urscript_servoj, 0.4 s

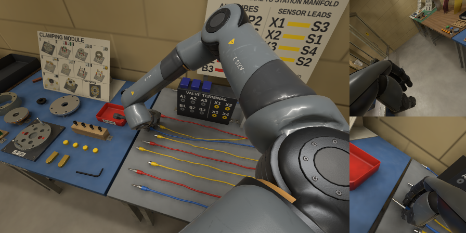R joints 93 50 -120 93 -119 63 -46, 566 -221 19, 8 5 -100, 58 -82 1, 8, tips 17 36 122, 25 61 124, 6 60 124, -14 43 56. L joints 118 146 -67 110 -94 110 -155, 247 524 510, 0 1 -100, -68 -73 -1, 22, tips 16 -28 124, 25 -66 124, 6 -66 124, -13 -40 66. Torso joints 722. Base. Head -35 48. Camera 115 -45 615, 55 -38 -74, -57 -82 0
servoj([1.6282, 0.8722, -2.0892, 1.6193, -2.0777, 1.0967, -0.8112]) # right
rq_move(233) # right
set_thumb([0.017, 0.036, 0.122]) # right
set_index([0.025, 0.061, 0.124]) # right
set_middle([0.006, 0.060, 0.124]) # right
set_ring([-0.014, 0.043, 0.056]) # right
servoj([2.0553, 2.5550, -1.1669, 1.9132, -1.6432, 1.9259, -2.6989]) # left
rq_move(197) # left
set_thumb([0.016, -0.028, 0.124]) # left
set_index([0.025, -0.066, 0.124]) # left
set_middle([0.006, -0.066, 0.124]) # left
set_ring([-0.013, -0.040, 0.066]) # left
set_torso([0.722])
set_base([0.000, 0.000, 0.0000])
set_head([-0.6099, 0.8388])

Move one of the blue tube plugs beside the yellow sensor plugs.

servoj([1.6228, 0.8681, -2.0890, 1.6113, -2.0799, 1.0933, -0.8112]) # right
rq_move(255) # right
set_thumb([0.018, 0.048, 0.118]) # right
set_index([0.025, 0.056, 0.122]) # right
set_middle([0.006, 0.054, 0.121]) # right
set_ring([-0.013, 0.043, 0.056]) # right
rq_move(196) # left
set_middle([0.006, -0.066, 0.125]) # left
